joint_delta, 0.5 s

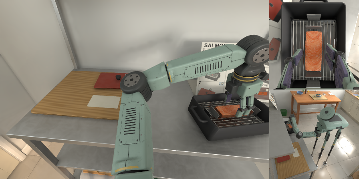R joints -11 98 67 97 82 94 -12, 632 -366 100, 7 -29 -95, -97 -23 0, 66. Torso joints 574. Base. Head 6 38. Camera 242 9 456, 78 8 -62, 11 -99 0

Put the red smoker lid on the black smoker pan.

R442544452485461543482492 B500500500
